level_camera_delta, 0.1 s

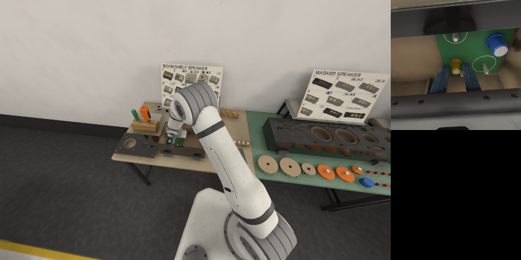R -108 748 525, 5 93 35, -99 0 13, 26. Base. Head 20 51. Camera 806, 0 78 62, 100 0 0

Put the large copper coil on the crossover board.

R502465503498500501534
